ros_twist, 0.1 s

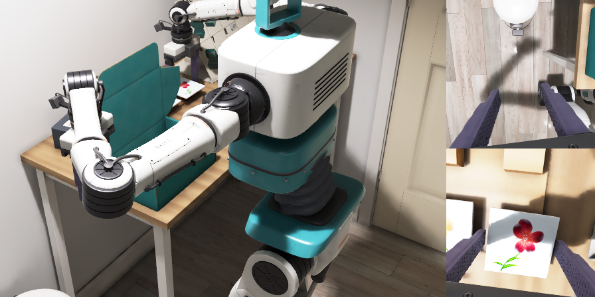R 591 -346 41, 0 0 -100, -7 -100 0, 108. L 321 362 198, 0 1 -100, 11 -99 -1, 64. Base. Camera -549 1179 1106, 45 -69 -57, -84 -54 0

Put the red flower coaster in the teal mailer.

right_twist: {linear: {x: 0.000, y: 0.000, z: 0.000}, angular: {x: 0.00, y: 0.00, z: 0.00}}
right_gripper: {position: 0.088}
left_twist: {linear: {x: 0.000, y: 0.000, z: 0.000}, angular: {x: 0.00, y: 0.00, z: 0.00}}
left_gripper: {position: 0.064}
cmd_vel: {linear: {x: 0.000, y: 0.000}, angular: {z: 0.00}}
